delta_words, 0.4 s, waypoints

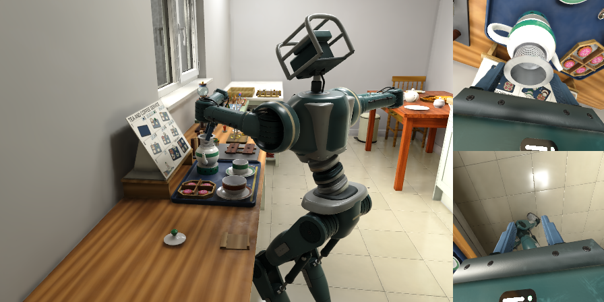R 505 538 1690, 0 100 0, 100 0 -6, 49. L -104 469 1606, -34 94 -5, 12 -1 -99, 87. Base. Camera 1411, -1 33 95, 100 2 0

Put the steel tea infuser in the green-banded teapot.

L down 33 near 1 close 10 B500500500
